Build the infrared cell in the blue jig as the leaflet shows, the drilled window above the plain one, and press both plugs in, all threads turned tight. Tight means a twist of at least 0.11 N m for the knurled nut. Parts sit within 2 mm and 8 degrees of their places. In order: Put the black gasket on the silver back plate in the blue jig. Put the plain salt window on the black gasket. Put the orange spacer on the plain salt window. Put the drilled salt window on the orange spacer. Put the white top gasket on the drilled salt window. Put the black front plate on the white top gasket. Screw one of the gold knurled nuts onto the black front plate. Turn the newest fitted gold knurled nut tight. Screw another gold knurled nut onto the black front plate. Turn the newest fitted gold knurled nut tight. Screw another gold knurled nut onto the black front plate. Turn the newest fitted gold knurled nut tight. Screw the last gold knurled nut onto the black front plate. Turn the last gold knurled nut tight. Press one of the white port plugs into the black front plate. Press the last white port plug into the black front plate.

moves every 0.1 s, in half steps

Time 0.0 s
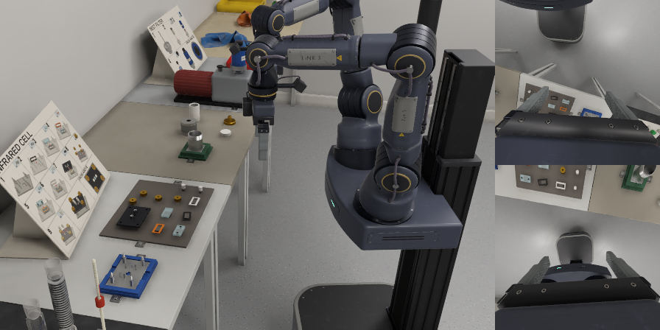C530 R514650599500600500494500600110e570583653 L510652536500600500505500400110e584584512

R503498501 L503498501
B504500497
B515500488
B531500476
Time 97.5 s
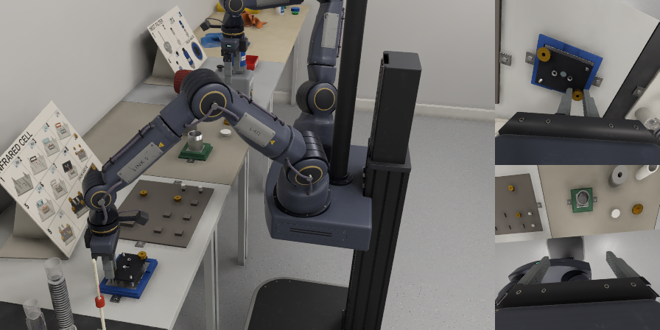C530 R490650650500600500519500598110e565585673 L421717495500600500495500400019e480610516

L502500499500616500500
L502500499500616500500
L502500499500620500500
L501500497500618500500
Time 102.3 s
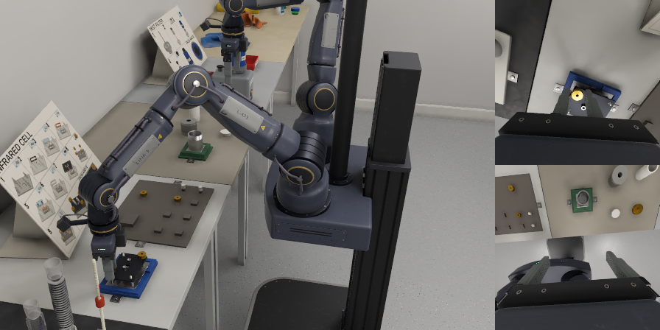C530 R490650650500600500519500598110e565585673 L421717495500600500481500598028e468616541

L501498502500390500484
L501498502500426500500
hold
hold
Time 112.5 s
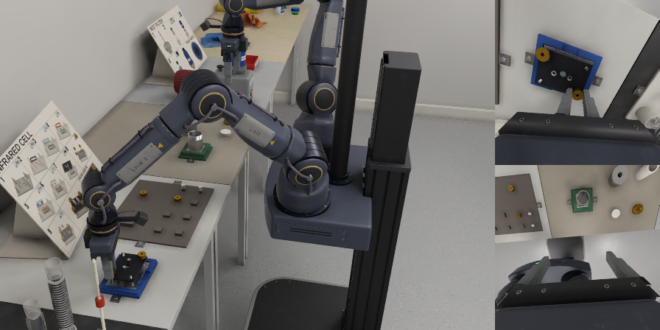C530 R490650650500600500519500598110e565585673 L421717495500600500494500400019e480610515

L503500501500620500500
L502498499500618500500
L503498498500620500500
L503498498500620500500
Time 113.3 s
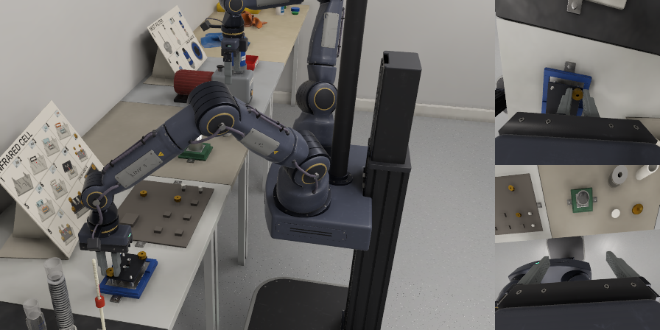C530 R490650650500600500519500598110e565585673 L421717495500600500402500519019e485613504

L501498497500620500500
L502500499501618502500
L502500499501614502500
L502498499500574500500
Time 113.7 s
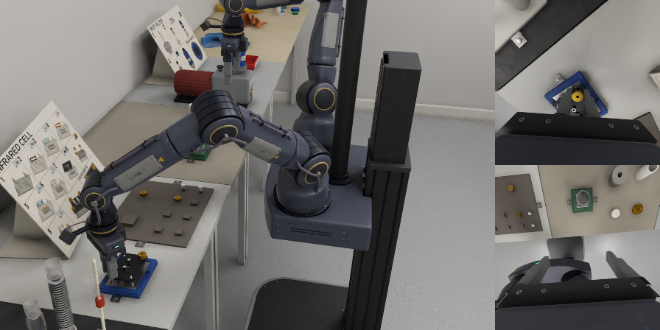C530 R490650650500600500519500598110e565585673 L421717494500600501444499583020e487615498

hold
L503498501500506500500
hold
L504498502500500500510
L504498502500500500509
hold
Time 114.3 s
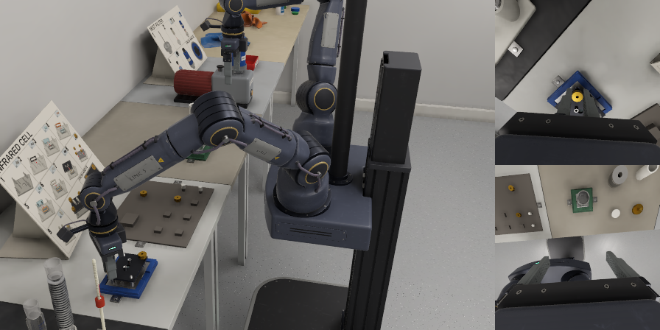C530 R490650650500600500519500598110e565585673 L421717494500600500449500586019e487615498

hold
L503498501
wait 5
L502498503
hold
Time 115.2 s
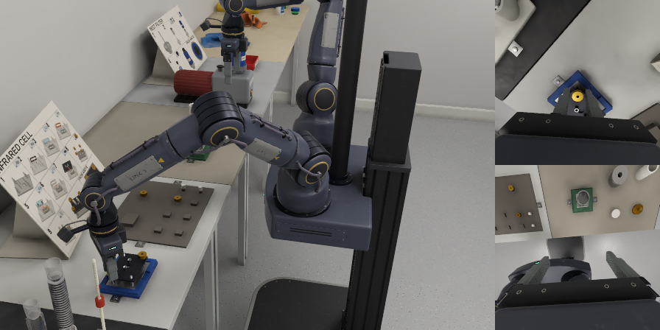C530 R490650650500600500519500598110e565585673 L421717494500600500449500586028e487615498

hold
hold
L501484502
L504470507500494500504
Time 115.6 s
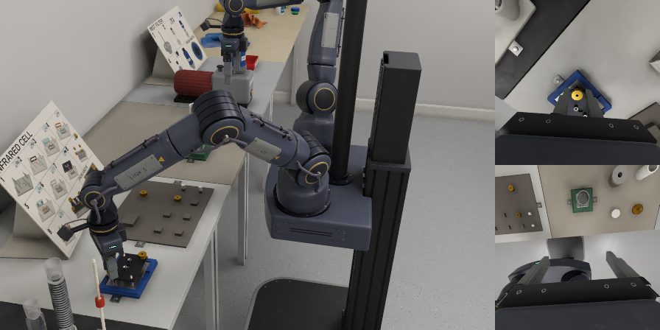C530 R490650650500600500519500598110e565585673 L421715495500600500449500586028e487615498

L510462531498462501500
L520468558500424500500
L525482579500398500500
L530496583500392500500
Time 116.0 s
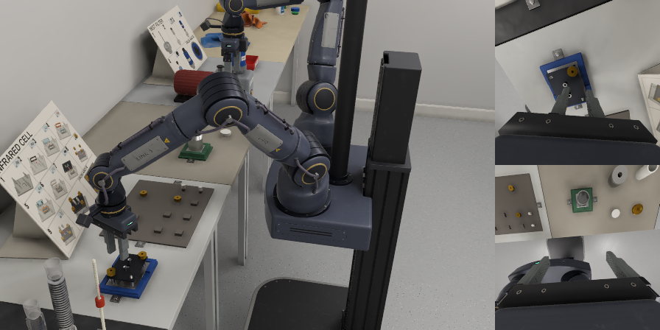C530 R490650650500600500519500598110e565585673 L425711507500600500412500548032e489608504

L530502587500386500500
L529502585500386500500
L528502586500386500500
L528502586500386500500
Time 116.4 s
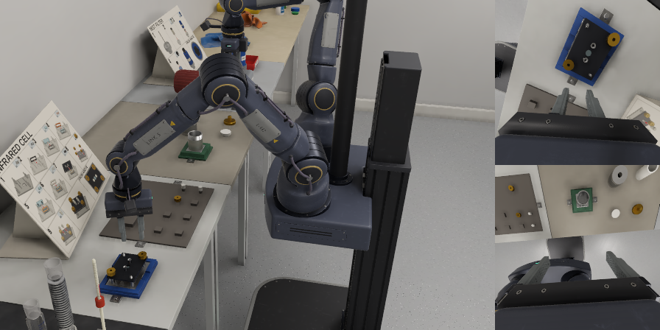C530 R490650650500600500519500598110e565585673 L430711524499600500404499471032e489601515

L529502588502384499500
L529504585502384499500
L530504583500386500500
L530504587500384500500e500484575
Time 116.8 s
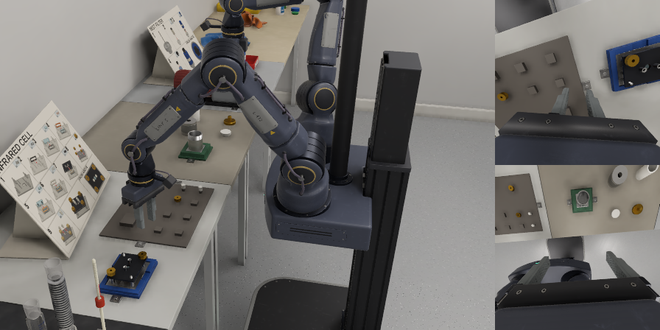C530 R490650650500600500519500598110e565585673 L436712542500600500455499410032e489597527

L529502585500386500500e502486579
L528502586502386499500e504488580
L526502585502388499500
L529504585500386500500
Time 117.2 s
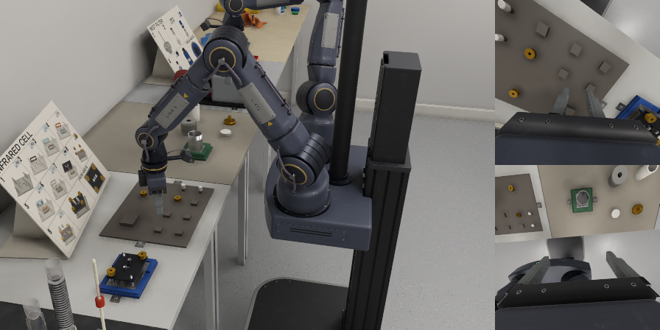C530 R490650650500600500519500598110e565585673 L441713559500600500534500406032e490595543

L529504585500384500500
L528502584500388500500
L528502584500386500500
L527504582501392502500
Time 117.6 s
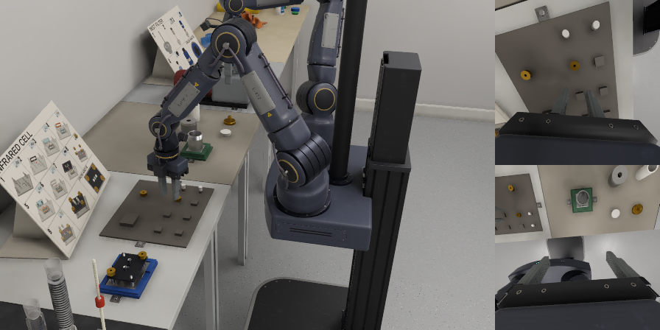C530 R490650650500600500519500598110e565585673 L447714577500600500591500458032e494594562

L523510568501410502500
L519516554500426500500
L510518531500454500500
L506518513500478500500
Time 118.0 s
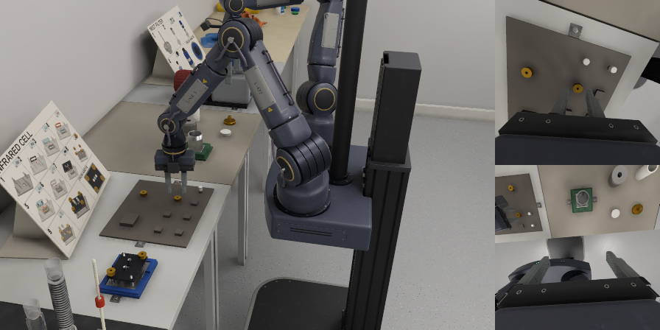C530 R490650650500600500519500598110e565585673 L450717586500600499600500501032e497597576

L503512501
hold
hold
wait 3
L501500497
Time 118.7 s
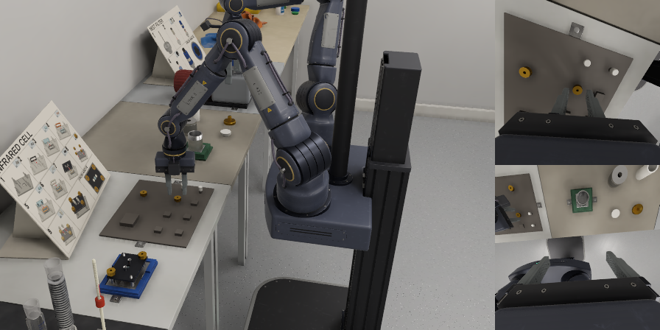C530 R490650650500600500519500598110e565585673 L450719586500600500600500502032e497597577

hold
hold
hold
L501506497
L502514496
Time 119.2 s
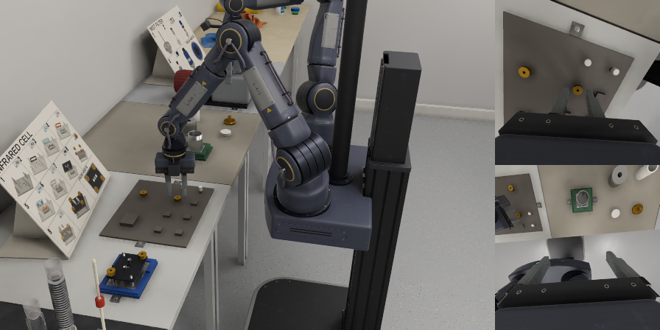C530 R490650650500600500519500598110e565585673 L450720586500600499600500502032e496598577

L502522496
L502526499
L502522499
L502514499
